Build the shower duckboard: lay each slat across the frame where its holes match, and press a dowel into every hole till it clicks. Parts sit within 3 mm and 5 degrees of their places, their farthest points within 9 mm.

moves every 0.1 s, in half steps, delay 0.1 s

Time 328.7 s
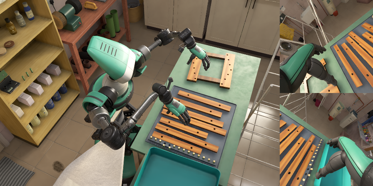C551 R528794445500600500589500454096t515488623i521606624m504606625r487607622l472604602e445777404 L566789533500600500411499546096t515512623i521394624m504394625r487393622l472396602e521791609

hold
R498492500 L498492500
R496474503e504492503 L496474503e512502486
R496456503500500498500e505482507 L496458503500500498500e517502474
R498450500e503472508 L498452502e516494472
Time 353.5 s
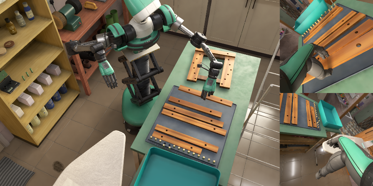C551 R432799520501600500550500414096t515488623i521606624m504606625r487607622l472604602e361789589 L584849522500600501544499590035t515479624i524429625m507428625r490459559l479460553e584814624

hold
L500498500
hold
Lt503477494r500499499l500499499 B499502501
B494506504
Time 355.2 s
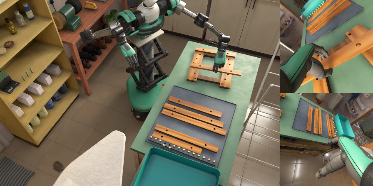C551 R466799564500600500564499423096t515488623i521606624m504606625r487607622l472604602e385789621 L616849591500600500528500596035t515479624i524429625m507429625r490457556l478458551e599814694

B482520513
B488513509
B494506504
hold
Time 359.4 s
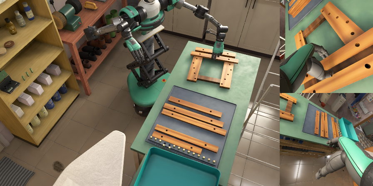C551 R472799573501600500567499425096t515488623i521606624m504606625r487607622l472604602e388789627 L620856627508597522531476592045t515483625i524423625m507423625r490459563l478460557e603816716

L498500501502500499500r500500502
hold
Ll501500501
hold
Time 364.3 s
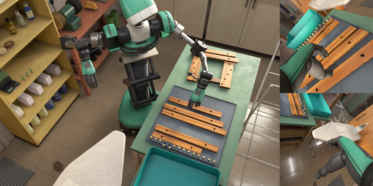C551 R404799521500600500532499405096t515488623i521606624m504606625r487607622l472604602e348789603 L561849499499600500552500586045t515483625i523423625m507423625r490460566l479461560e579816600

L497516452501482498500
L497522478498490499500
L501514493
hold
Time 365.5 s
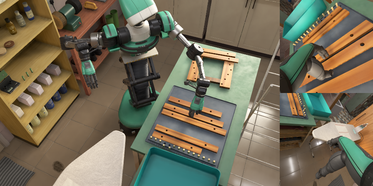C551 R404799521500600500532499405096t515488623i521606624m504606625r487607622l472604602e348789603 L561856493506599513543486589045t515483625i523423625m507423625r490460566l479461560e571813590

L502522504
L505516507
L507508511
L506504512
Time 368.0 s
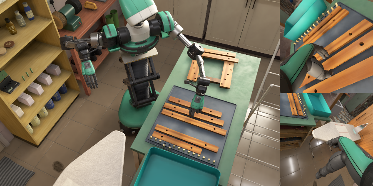C551 R404799521501600500532500405096t515488623i521606624m504606625r487607622l472604602e348789603 L562856495503600506542494591045t515483625i523423625m507423625r490460566l479461560e575817596

L500532500492498504500
L500530500
L500522500e502504504
Le502498501
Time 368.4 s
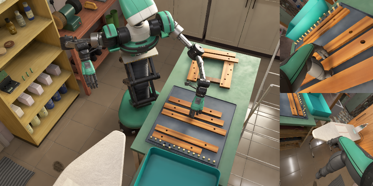C551 R404799521500600500532499405096t515488623i521606624m504606625r487607622l472604602e348789603 L562862494500600501541499591044t515483625i523423625m507424625r490460566l479461560e576820598

L500506500500500500500
hold
hold
L502502501t500497500i500503500m500502500
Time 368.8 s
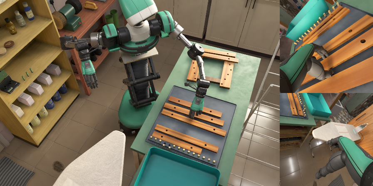C551 R404799521500600500532499405096t515488623i521606624m504606625r487607622l472604602e348789603 L562862494500600500541500591044t515483625i523423625m507424625r490460566l479461560e576820599

L502498501t500495500i500505500m500504500
Lt500495500i500505500
L500498500t500495500i500505500m500505500
Lt500496499i500502500m500501500
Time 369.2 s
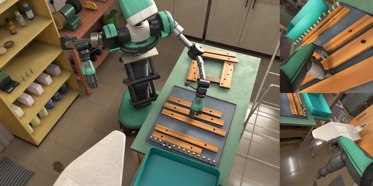C551 R404799521500600500532500405096t515488623i521606624m504606625r487607622l472604602e348789603 L562862494500600500541500591038t515480625i524428626m507427625r490460566l479461560e576819599

L499496502t501487497i500505499m500505499r500499498l500500498
L499486502t501478494i499509497m499508497r500500497
L500472500t502477494i499511497m499510496l501500497
L501454498t502477494i499513497m499512496r500500497
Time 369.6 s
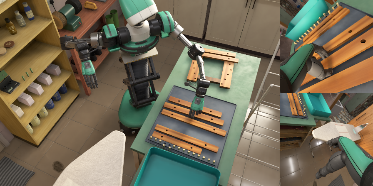C551 R404799521500600500532500405096t515488623i521606624m504606625r487607622l472604602e348789603 L562860494500600501541499591035t515478624i524428625m506427625r490460564l479461558e576819598

L500444500r500500497l501500498
L499446502r500500497l500500498
L499458502m500511497r500500497l500500498
L500476500
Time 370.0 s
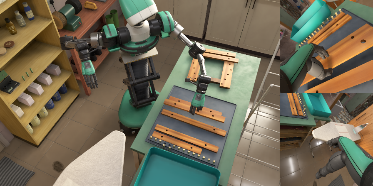C551 R404799521500600500532499405096t515488623i521606624m504606625r487607622l472604602e348789603 L562850494500600500541499591035t515478624i524428625m506428625r491460560l479460555e577815598

Lr500499497l500499498
hold
hold
Lr499499499l500499498 B498502503
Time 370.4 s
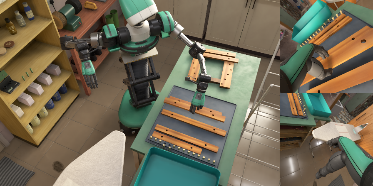C551 R404799521500600500532500405096t515488623i521606624m504606625r487607622l472604602e348789603 L562849494500600501541499591035t515478624i524428625m507428625r491459558l479459553e577815597

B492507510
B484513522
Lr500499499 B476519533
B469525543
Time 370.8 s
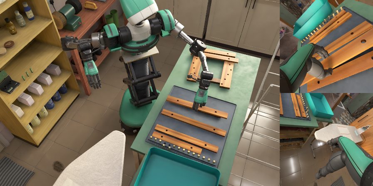C551 R413799523501600500538500407096t515488623i521606624m504606625r487607622l472604602e353789603 L572849506501600501536499593035t515478624i524428625m507428625r490458557l478459551e582815611

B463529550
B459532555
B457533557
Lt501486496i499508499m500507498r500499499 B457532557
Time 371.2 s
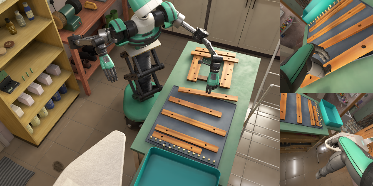C551 R438799537500600500552500414096t515488623i521606624m504606625r487607622l472604602e366789605 L598849544500600501521499598004t517458619i523439623m506438622r490458556l478459551e591815648

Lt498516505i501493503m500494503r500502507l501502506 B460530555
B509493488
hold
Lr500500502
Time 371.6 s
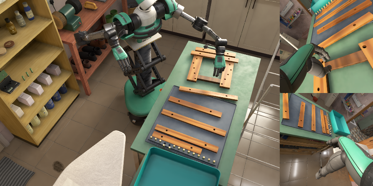C551 R444793550499600495554496416096t515488623i521606624m504606625r488607622l472604602e368789608 L604845561499600496517504598024t515472624i524433626m506433625r490460563l479461557e592815657

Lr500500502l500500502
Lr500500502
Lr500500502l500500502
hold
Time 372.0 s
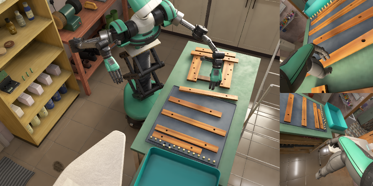C551 R440799536501600500554500416096t515488623i521606624m504606625r488607622l472604602e367789603 L600849548500600501518499598027t515474624i524432626m506432625r490460565l479461559e591815652

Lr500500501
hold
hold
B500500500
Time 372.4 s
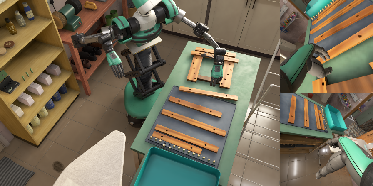C551 R442799539500600500553500415096t515488623i521606624m504606625r488607622l472604602e368789606 L601849549500600501519499598027t515474624i524432626m506432625r490460566l479461559e592815654

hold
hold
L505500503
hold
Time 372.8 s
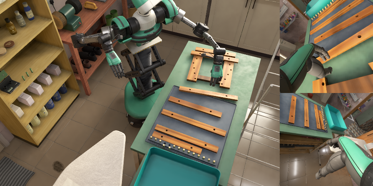C551 R442798540500600499553499415096t515488623i521606624m504606625r488607622l472604602e368789607 L601848551500600500519500598027t515474624i524432626m506432625r490460566l479461559e592815654

L495500494t500503500i500497500m500497500
L489498483500502500500t500509500i500491500m500491500
L481496469500506500500
L470498449500508500500
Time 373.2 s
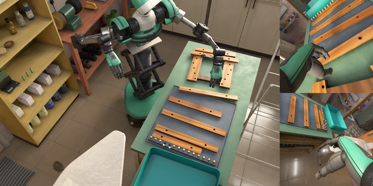C551 R441799540501600500553499415096t515488623i521606624m504606625r488607622l472604602e368789607 L599848547500600501521499598041t515481624i524425626m506425625r490460566l479461559e591814650

L464504442500508500500
L473514455499506498500
L485520478
L496514495
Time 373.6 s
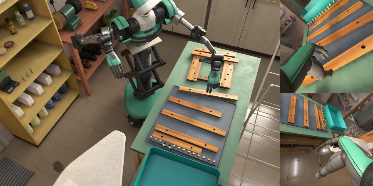C551 R441799539501600500553500415096t515488623i521606624m504606625r488607622l472604602e368789607 L594851538501600501525499597045t515483624i524423626m506423625r490460566l479461559e585813641

L500504500498500501500
hold
hold
hold
